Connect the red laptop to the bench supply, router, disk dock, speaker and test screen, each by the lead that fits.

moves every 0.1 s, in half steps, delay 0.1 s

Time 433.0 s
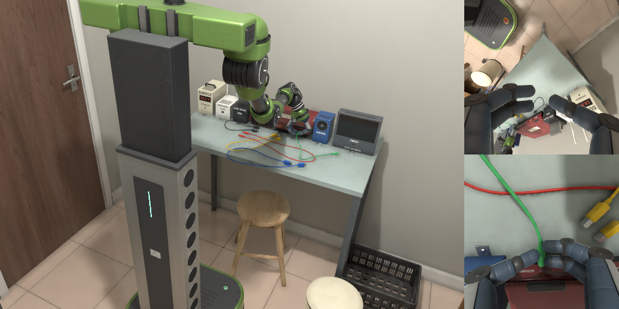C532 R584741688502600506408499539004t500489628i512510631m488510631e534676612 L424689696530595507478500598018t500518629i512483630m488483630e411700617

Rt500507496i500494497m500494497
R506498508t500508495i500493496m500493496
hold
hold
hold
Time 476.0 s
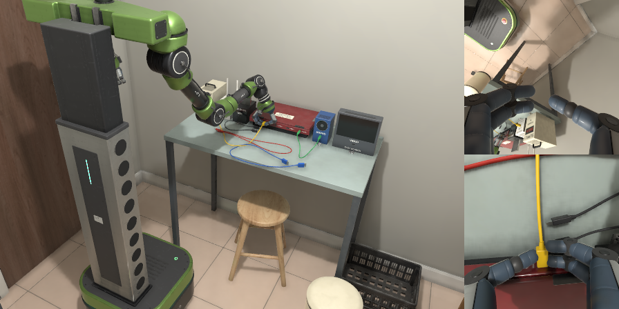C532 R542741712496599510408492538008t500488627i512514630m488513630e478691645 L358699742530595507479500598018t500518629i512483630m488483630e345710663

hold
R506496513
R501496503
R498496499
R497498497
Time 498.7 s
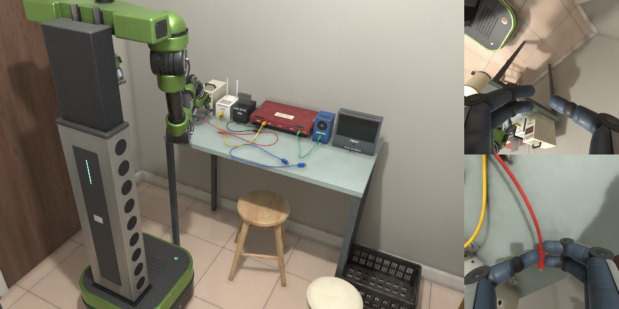C532 R461740722497600505417500444003t500489627i512510629m488509630e444707626 L358699742530595506479500598018t500518629i512483630m488483630e345710663

R479462539501560503500
R475472551504566501500
R476486555504568501500
R481504557504568501500
R493520554502568501500
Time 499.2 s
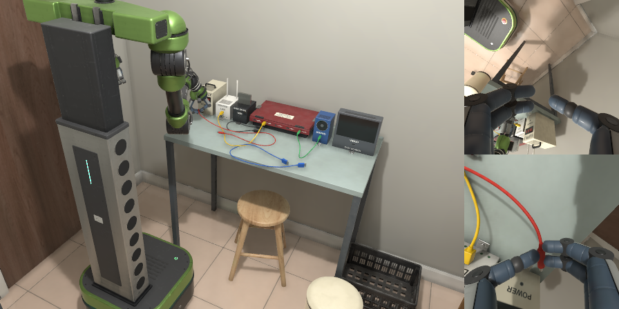C532 R456734731498600508402500482003t500489627i512510629m488509630e442701640 L358699742530595506479500598018t500518629i512483630m488483630e345710663

R505532550503568499500
R514536547503564499500
R520528542503550499500
R519516538502532501500
R515506524
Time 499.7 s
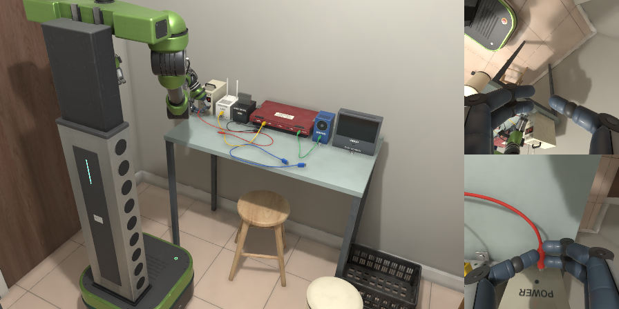C532 R457740743503600509404500529003t500489627i512509629m488509630e441691656 L358699742530595506479500598018t500518629i512483630m488483630e345710663

hold
R504498501
hold
hold
hold
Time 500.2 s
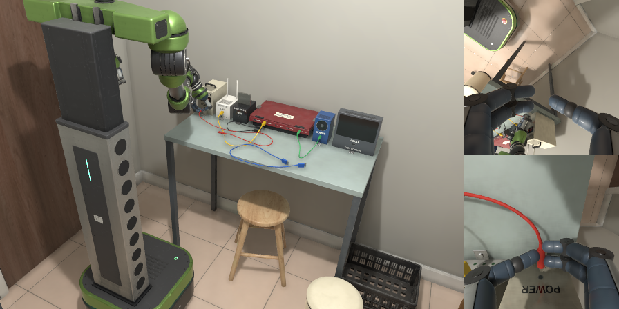C532 R459741746503600509406500535003t500489627i512509629m488509630e442688661 L358699742530595506479500598018t500518629i512483630m488483630e345710663

R502498501503500499500
R505498504
R506498506
R508498509
R507498511
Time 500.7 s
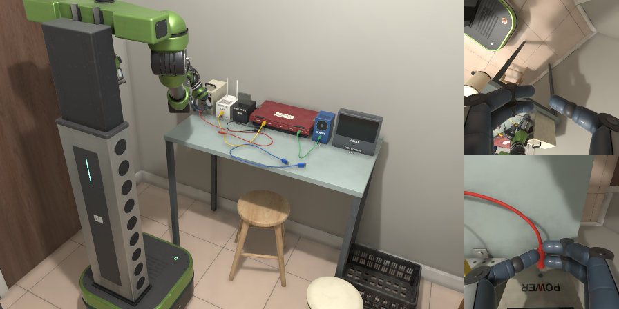C532 R459741747504599510406500535003t500489627i512509629m488509630e442687661 L358699742530595506479500598018t500518629i512483630m488483630e345710663

R507498511
R506496508
R506494506
R506494506t500506497
R506494508t500505498i500495498
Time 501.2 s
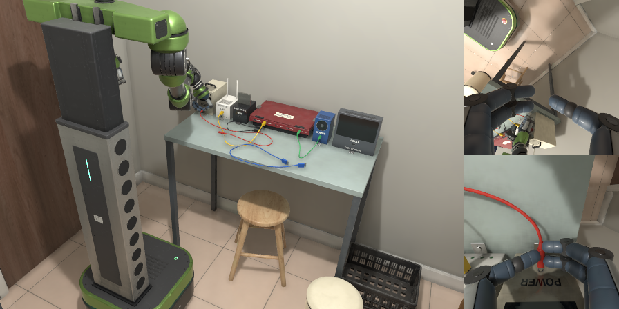C532 R460741749504599510406500535002t500490627i512509629m488509630e443685663 L358699742530595506479500598018t500518629i512483630m488483630e345710663

Rt500506497
R504494506i500494497m500492496
hold
hold
Rt500507496i500492496m500491495
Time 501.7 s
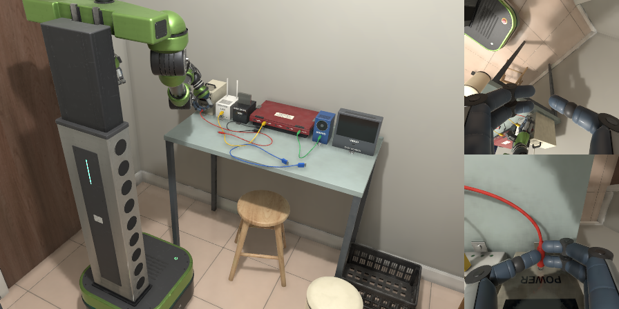C532 R461741750504599510406500535002t500490627i512509630m488509631e443684664 L358699742530595506479500598018t500518629i512483630m488483630e345710663

R504496506t500508496
R507496511t500509495i500491495m500490494
R511496516
R514494521t500510494i500490494m500489494
R515494526
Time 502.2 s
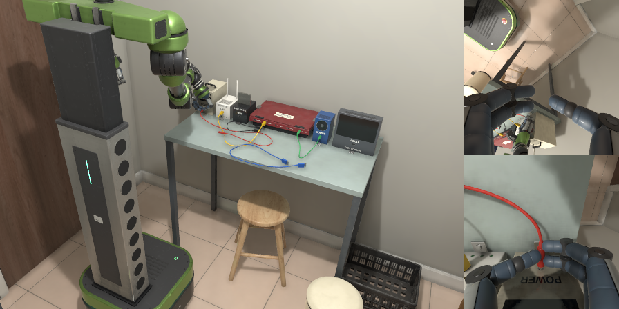C532 R461741750503599510406500535001t500491627i512509630m488509631e443684665 L358699742530595506479500598018t500518629i512483630m488483630e345710663

R515492526
Rt500511493i500489493m500488493
R511492518
R507492511
R504492506t500512492i500488492m500487492
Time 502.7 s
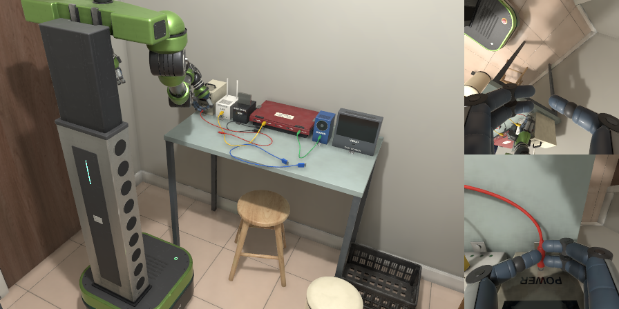C532 R461741750503600509406500535001t500491627i512510631m488509631e443683666 L358699741531595507479500598018t500518629i512483630m488483630e345710663

R503492503
R503492503
R503492503t500513490i500487491m500486491
hold
hold
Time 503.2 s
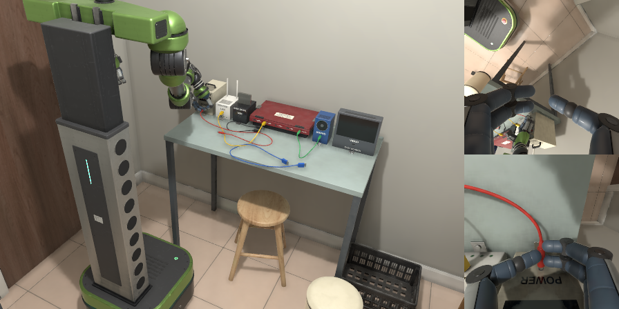C532 R461741750504599510406500535001t500491627i512509631m488509631e443684664 L358699742530595506479500598018t500518629i512483630m488483630e345710663

Rt500515489i500486491m500485490
hold
R501494503500500500500t500514490m500485491
R500494500497500501500t500512492i500488493m500486492
R499492497495500503500t500511492i500489493m500487492
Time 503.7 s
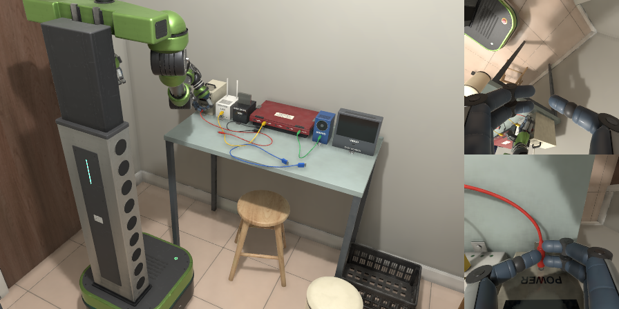C532 R461741750503599510407500535001t500491627i512509631m488509631e443684664 L358699742530595506479500598018t500518629i512483630m488483630e345710663

R499490497492500504500t500511493i500490494m500488493
R500490500t500510493m500489493
R500492500495500503500t500510494i500491495
R501492503
R503494505500500500500t500509494
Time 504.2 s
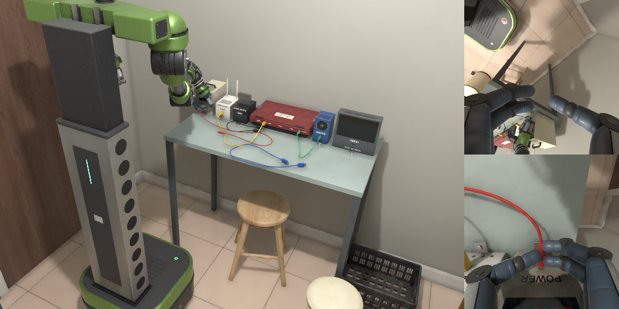C532 R461740750501600505407500536001t500491627i512509631m488509631e443682666 L358699742530595506479500598018t500518629i512483630m488483630e345710663

R503494505503500499500
R504494508507500498500i500492495m500490493
hold
hold
hold
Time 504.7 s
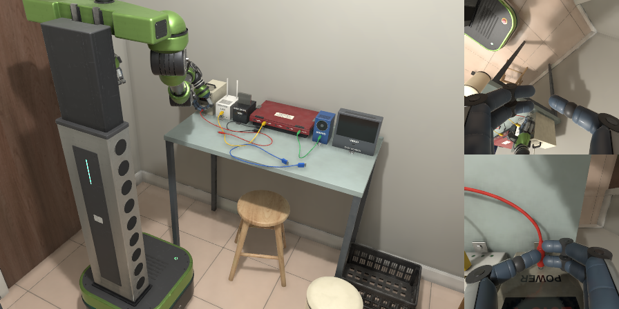C532 R461741750502600506407499536001t500491627i512509631m488509631e443682667 L358699742530595506479500598018t500518629i512483630m488483630e345710663

R503494503503500499500
R502494501t500508495i500493496m500491494
R500492500500500500500
R500488500t500507495i500494496
hold
R500490500500500500500i500494497
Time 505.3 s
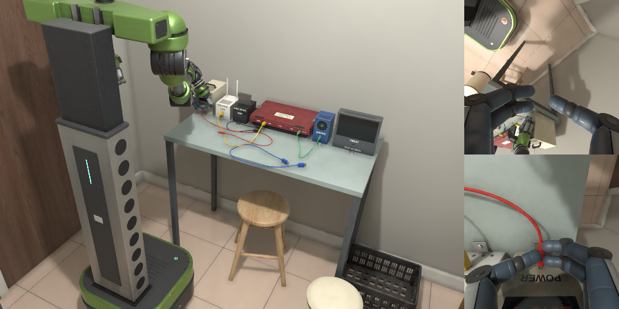C532 R461740750502600506407500536001t500490627i512509631m488509631e443682666 L358699742530595506479500598018t500518629i512483630m488483630e345710663

hold
Rm500492494
hold
hold
R503496503t500511493i500492496m500489492
R504496506t500512492m500488492
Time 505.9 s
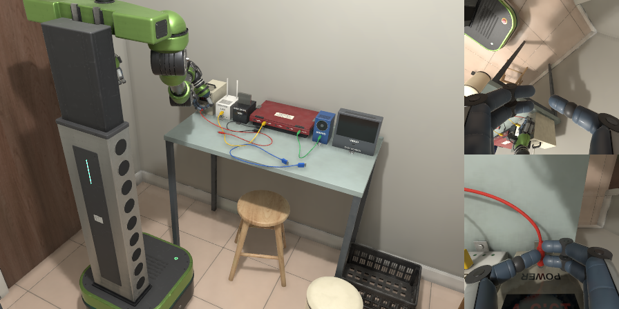C532 R461740750502600505407500536001t500490627i512509630m488509631e443682667 L358699742530595506479500598018t500518629i512483630m488483630e345710663

R506496508i500491495m500487491
R506494513
R508494515
R508494515
hold
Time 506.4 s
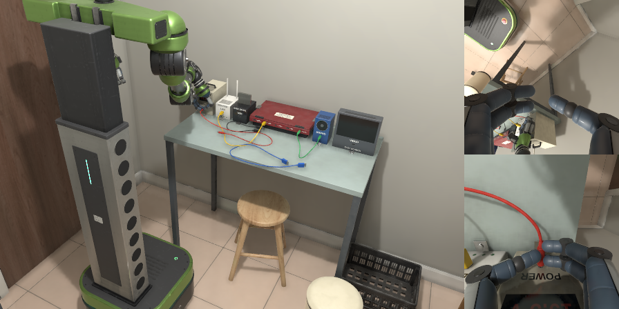C532 R461740750502600505407500536001t500490627i512509631m488509631e443681668 L358699742530595506479500598018t500518629i512483630m488483630e345710663

hold
hold
R503496505
R502498501
R501498498
R499498496
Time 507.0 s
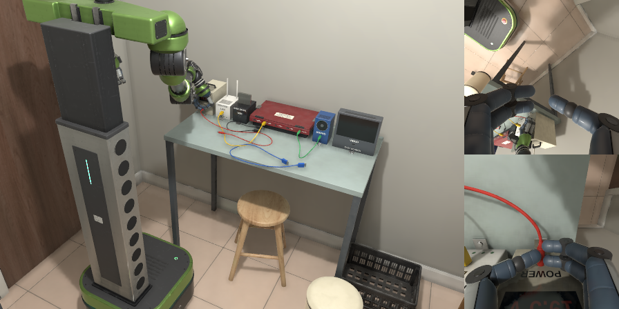C532 R461740751502600505407500536001t500490627i512509631m488509631e444680668 L358699742530595506479500598018t500518629i512483630m488483630e345710663

hold
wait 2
Rt500511493i500493497m500488492
Rt500507496i500496498m500492495
Rt500502499i500498500m500497499
R499494496t500499500i500501500m500501500
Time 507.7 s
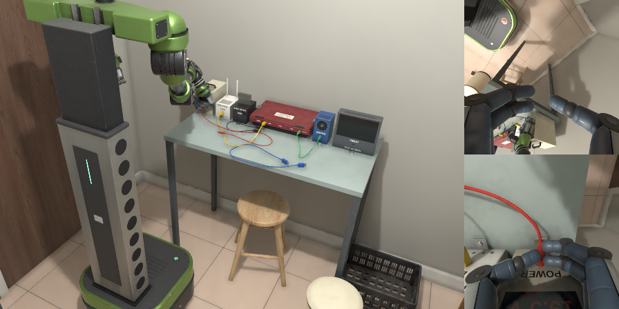C532 R461740751502600506407500536001t500490627i512509631m488509631e443681668 L358699742530595506479500598018t500518629i512483630m488483630e345710663

R497472489500498500500t500498500i500502500m500502500
R499450479500492500500t500496500i500504500m500504500
R507440465500470500500t500494501i500507500m500508500
R523448451500446500500m500506499
R538466441500430500500t500497501
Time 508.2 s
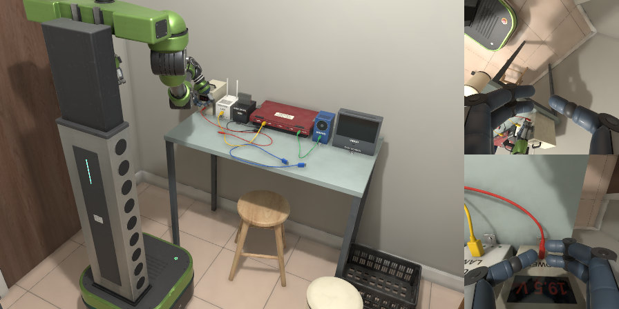C532 R461732748501600506404500527012t500485628i512514631m488514632e443684664 L358699742530595506479500598018t500518629i512483630m488483630e345710663

R548478436501422498500t500498501
R555488436501422498500
R555490436501420498500
R555492436501420498500
R555490436501420498500
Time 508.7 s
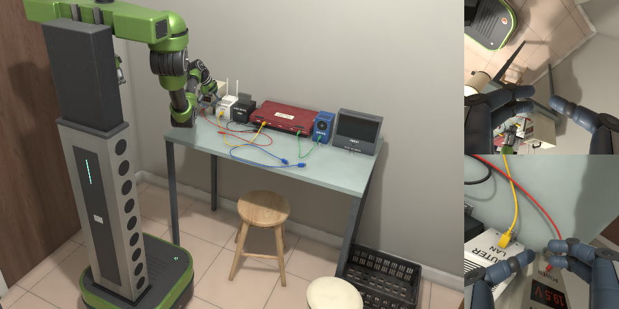C532 R471728735498600506404500470016t500483629i512516631m488516631e447698646 L358699742530595506479500598018t500518629i512483630m488483630e345710663

R552490437501422498500
R552490437501422498500
R548492442501428498500
R544494449501436498500
R528494467500458500500
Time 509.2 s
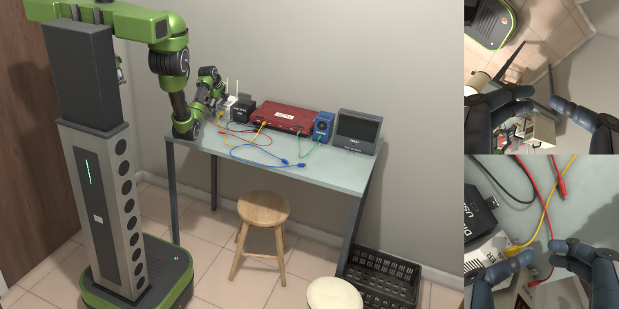C532 R481727723496600504432500427016t500483629i512516631m488516631e452705631 L358699742530595506479500598018t500518629i512483630m488483630e345710663

R514496482500478500500
hold
hold
hold
hold
B496493505
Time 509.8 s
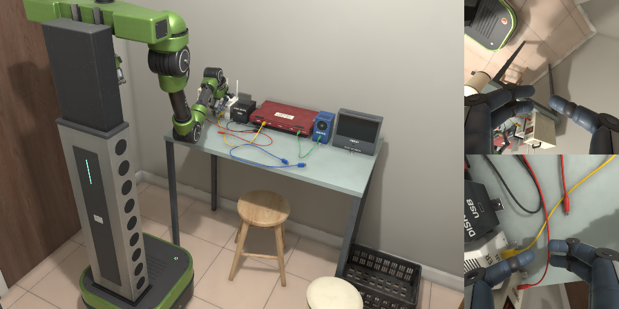C532 R485726719496600503447501415016t500483629i512516631m488516631e453706627 L358699742530595506479500598018t500518629i512483630m488483630e345710663

B489481514
B482468523
B476459530
B472452534
B471449536
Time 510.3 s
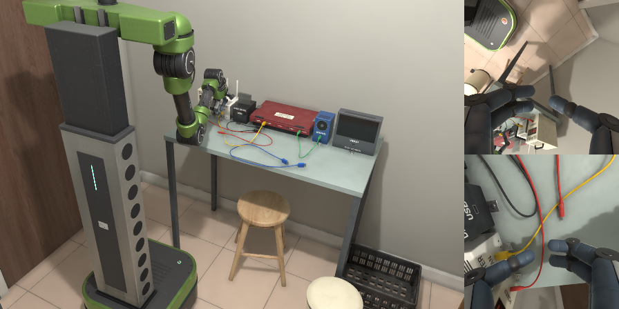C532 R485726714496600503452501412016t500483629i512516631m488516631e459706620 L357699729530595508473500596018t500518629i512483630m488483630e349710649

B473451535
R498502506 B476457532
B481466525
B488478516
B495491507
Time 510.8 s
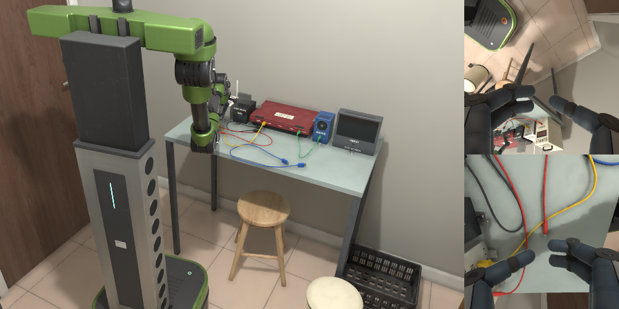C532 R488726702495600503463501407016t500483629i512516631m488516631e473706606 L360699701528595512462500592018t500518629i512483630m488483630e360710622

hold
hold
hold
hold
hold
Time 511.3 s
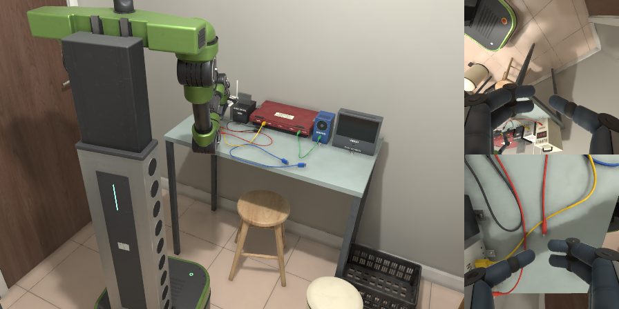C532 R487727702495600502464500407016t500483629i512516631m488516631e474706605 L359699700529595512461500592018t500518629i512483630m488483630e361710620

hold
hold
hold
hold
hold
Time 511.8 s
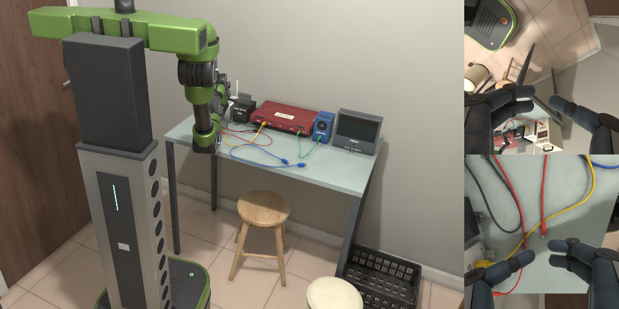C532 R488726701495600503464501407016t500483629i512516631m488516631e475706605 L360699699528595512461500592018t500518629i512483630m488483630e361710619

hold
R497518497500502500500
R490538499500504500500
R485558499500506500500
R485564501500508500500
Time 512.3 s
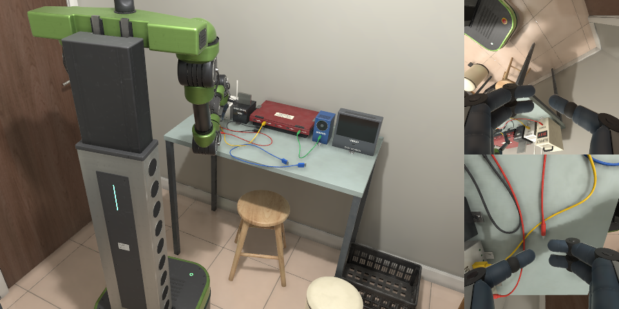C532 R488728701495600502463501407016t500483629i512516631m488516631e474706604 L359699699529595512461500592018t500518629i512483630m488483630e361710619

R485566499500508500500
R488566498500508500500
R492562498500508500500
R496554499
R498540499502504501500
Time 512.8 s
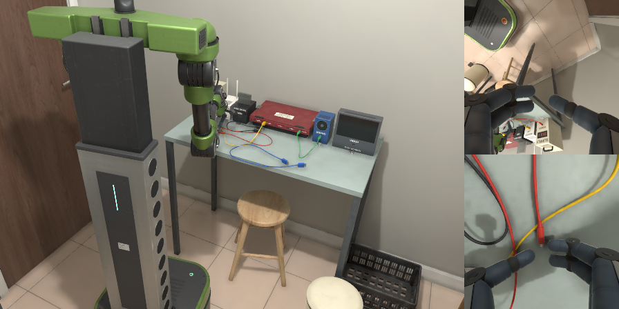C532 R484743702495600502458500409016t500483629i512516631m488516631e473707601 L359699699529595512461500592018t500518629i512483630m488483630e361710619

R501528498
R503516497
R506508496
R511502491
R514502488t500499501
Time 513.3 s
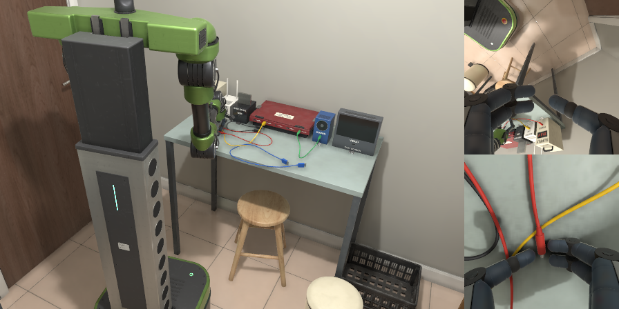C532 R484749702495600503456500410016t500483629i512516631m488516631e473708599 L359699699529595512461500592018t500518629i512483630m488483630e361710619

R519502487
R519502487
R521502488
R518502489t500498502
hold
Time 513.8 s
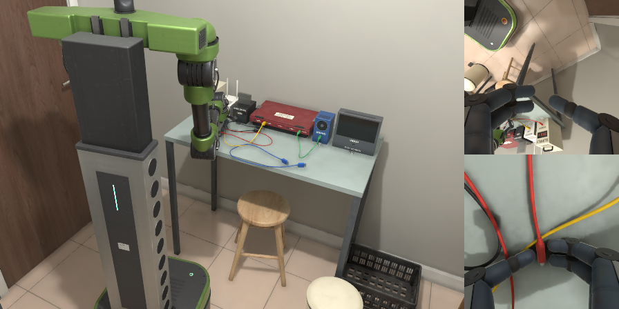C532 R488749700495600503456501410016t500483629i512516631m488516631e473708598 L359699699529595512461500592018t500518629i512483630m488483630e361710619

hold
hold
hold
hold
hold
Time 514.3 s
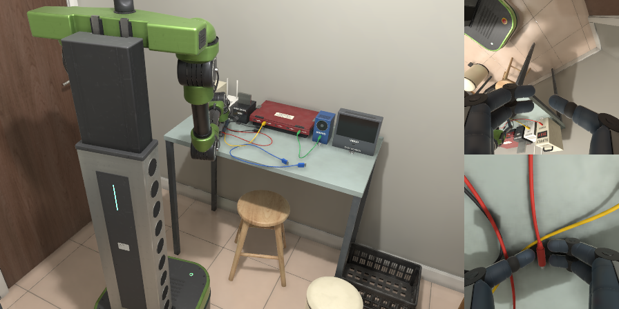C532 R489749700495600503456501410016t500483629i512516631m488516631e474708597 L359699699529595512461500592018t500518629i512483630m488483630e361710619

R503508499
R503512499t500503501i500496500m500496500
R501512498t500504501i500495500m500495500
Rt500504501i500495500m500495500
Rt500504501i500495500m500495500
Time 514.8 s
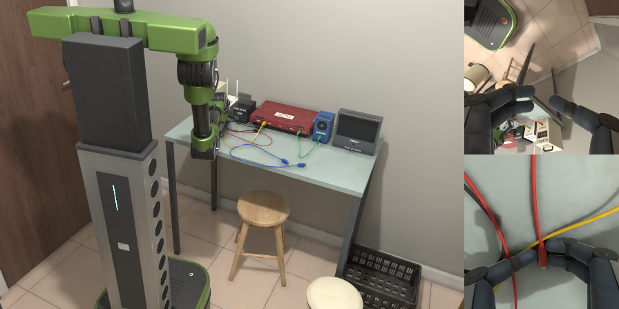C532 R489749700496600504456501410011t500485629i512514630m488514631e474708598 L359699699529595512461500592018t500518629i512483630m488483630e361710619

Rt500504501i500495500m500495500
Rt500501500i500499500m500499499
Rt500505498i500496498m500496498
Rt500509495i500493496m500493496
Rt500510495m500492496
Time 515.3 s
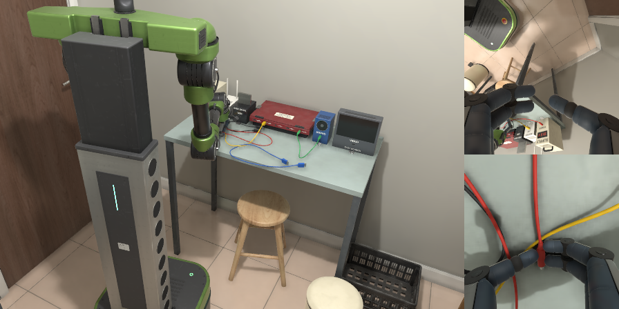C532 R489749700496600504456501410005t500488628i512510630m488510631e474708598 L359699699529595512461500592018t500518629i512483630m488483630e361710619

R499502496i500493497
R499494496t500508496
R499486496
R501476496
R501470498
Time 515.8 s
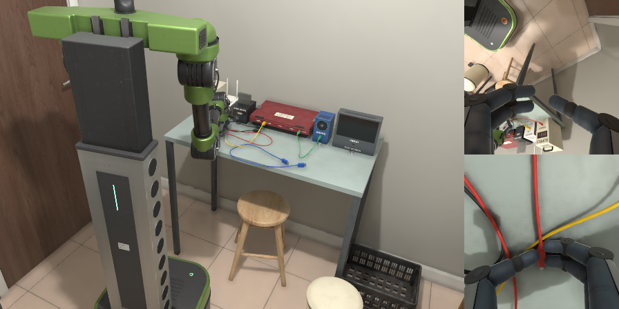C532 R489748700495600503456500410004t500489628i512510630m488510631e474708598 L359699699529595512461500592018t500518629i512483630m488483630e361710619

R501466498
R501466498
R501466498
R501476498
hold
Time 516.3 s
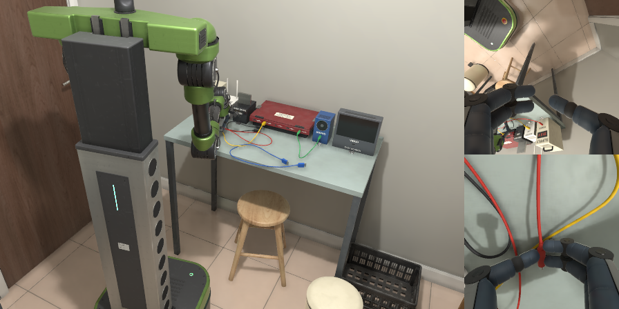C532 R489742700495600503456501410004t500489628i512510630m488510631e474708599 L359699699529595512461500592018t500518629i512483630m488483630e361710619

hold
hold
R516476497500516500500
R535454497500532500500
R567440495500552500500
R593444493498564499500
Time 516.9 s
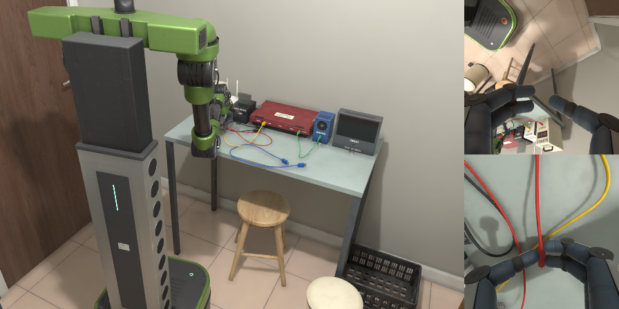C532 R491738699495600503450500414004t500489628i512510630m488510631e474707600 L359699699529595512461500592018t500518629i512483630m488483630e361710619

R613456484498572499500
R622468475498574499500
R623482465498576499500
R623490458498576499500
R623496458498576499500
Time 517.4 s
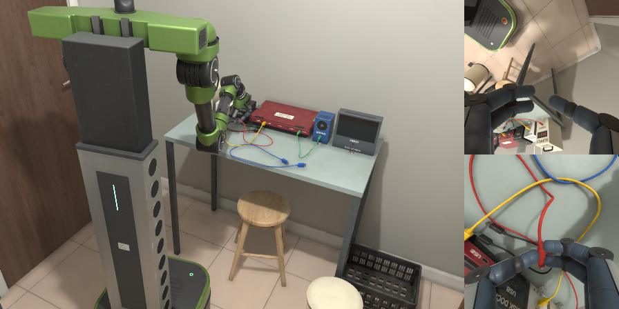C532 R514729696497600504414499449004t500489628i512510630m488510631e480705607 L359699699529595512461500592018t500518629i512483630m488483630e361710619

R624502463501574498500
R623516473499574497500
R619530489499574497500
R602548517498574499500
R580558539500568500500
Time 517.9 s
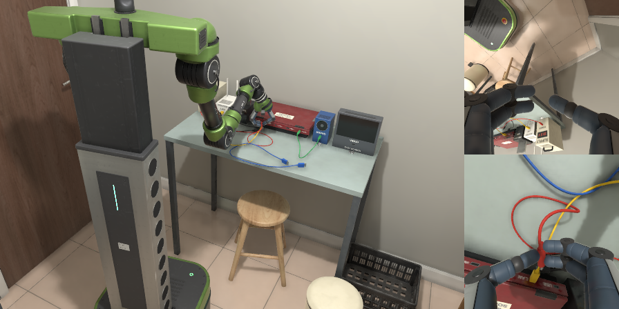C532 R540731690499600505400499503004t500489628i512510630m488510631e488701613 L359699699529595512461500592018t500518629i512483630m488483630e361710619

R555548550501552498500
R537530548501532498500
R519512532
hold
hold
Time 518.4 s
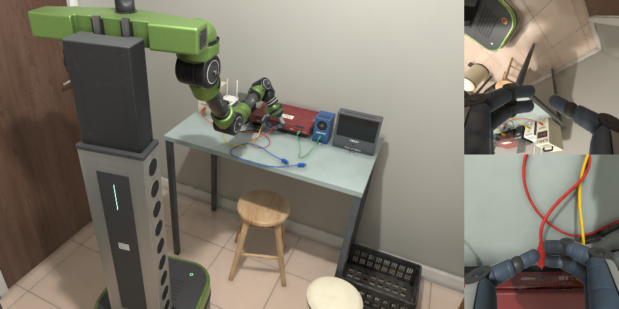C532 R553740698501600504407499536004t500489628i512510630m488510631e497692626 L360699699528595512461500592018t500518629i512483630m488483630e361710619

hold
hold
hold
R499500502
R500500506
R504500512
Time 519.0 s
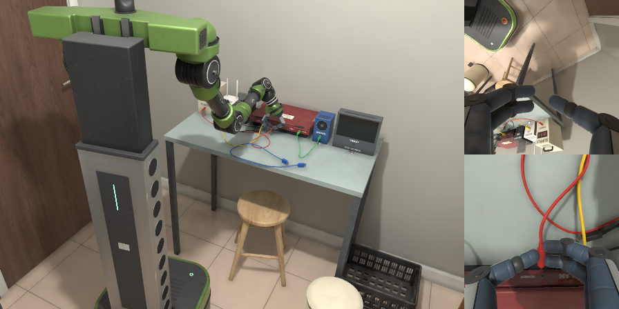C532 R553740699501600505407499537004t500489628i512510630m488510631e497691626 L360699699528595512461500592018t500518629i512483630m488483630e361710619

R506500515
R506498513
R506498513500498500500
R505498510
R504498508
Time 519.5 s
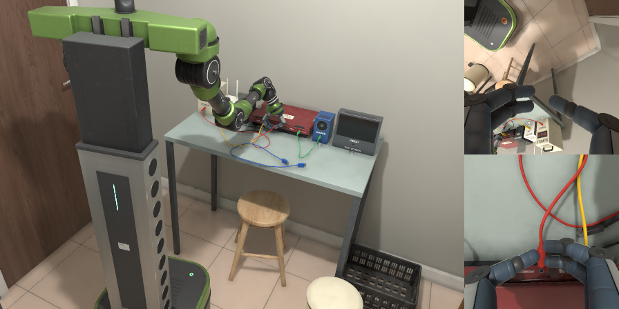C532 R554740702501600504407499537004t500489628i512510630m488510631e498689629 L360699699528595512461500592018t500518629i512483630m488483630e361710619

R504496508500500500500
R504496508
R504498508
hold
hold
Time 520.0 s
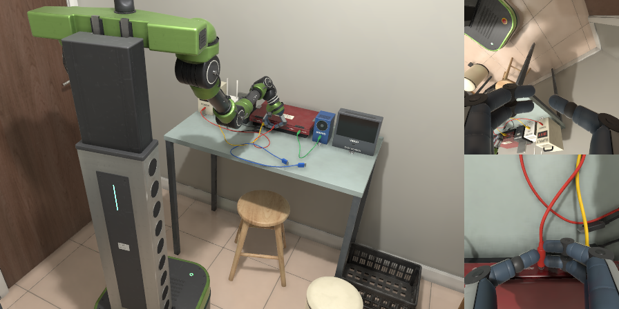C532 R555740703501600504407499537004t500489628i512510631m488510631e499687631 L359699699529595512461500592018t500518629i512483630m488483630e361710619

hold
Rt500510494i500491495m500491495
Rt500516489i500486492m500487492
R505498510t500518487i500484490m500485490
R508498515
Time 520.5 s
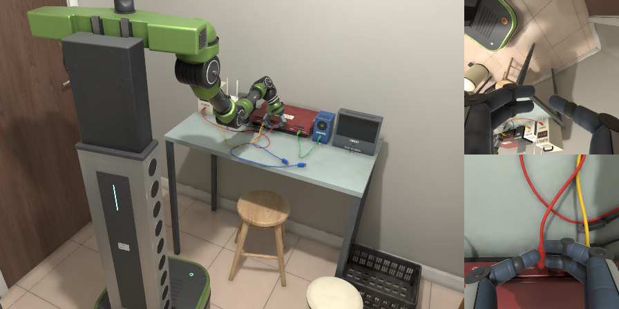C532 R555741704501600504407499537002t500490627i512510631m488509630e499687631 L359699699529595512461500592018t500518629i512483630m488483630e361710619

R510498520
R511496523
hold
hold
R504496508
